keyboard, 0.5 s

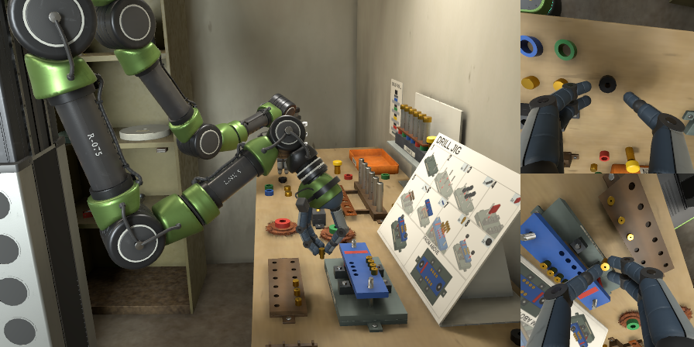R 108 429 897, 2 100 -1, -88 3 47, 5, tips 0 -15 145, 12 9 147, -12 6 146. L 61 473 1645, 1 100 0, 0 0 100, 45, tips 0 32 145, 12 -31 147, -12 -31 147. Base. Camera 531, -1 29 96, 100 4 0

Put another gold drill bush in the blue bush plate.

R> d41 f13 s31 k1 l3 x5 index 0 -2 0 middle 0 -1 0
